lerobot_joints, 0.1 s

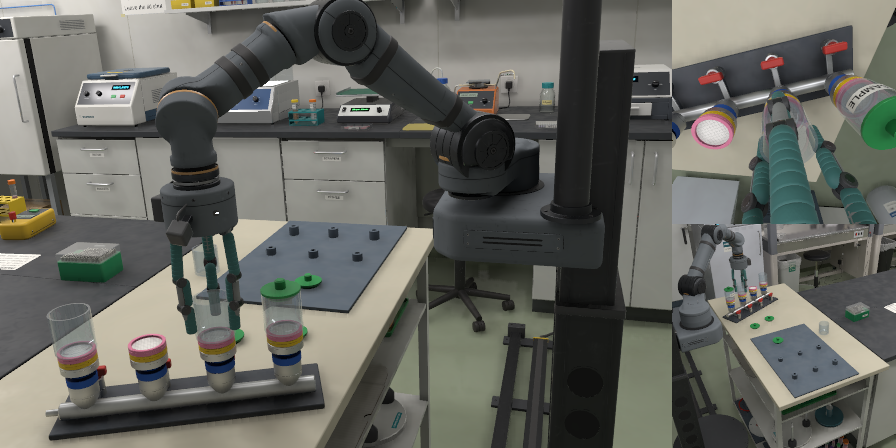R joints -78 37 42 78 -19 69 56, 426 439 152, 0 0 -100, -57 -82 0, 55. Torso joints 771. Base. Camera -38 1190 564, 32 -90 -31, -95 -32 -6
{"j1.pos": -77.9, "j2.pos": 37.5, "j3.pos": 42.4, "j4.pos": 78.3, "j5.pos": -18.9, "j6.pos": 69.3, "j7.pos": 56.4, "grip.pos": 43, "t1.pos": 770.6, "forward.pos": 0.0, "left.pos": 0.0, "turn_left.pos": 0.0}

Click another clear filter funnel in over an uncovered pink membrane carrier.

{"j1.pos": -77.9, "j2.pos": 37.5, "j3.pos": 42.6, "j4.pos": 78.3, "j5.pos": -18.8, "j6.pos": 69.1, "j7.pos": 56.4, "grip.pos": 53, "t1.pos": 770.7, "forward.pos": 0.0, "left.pos": 0.0, "turn_left.pos": 0.0}
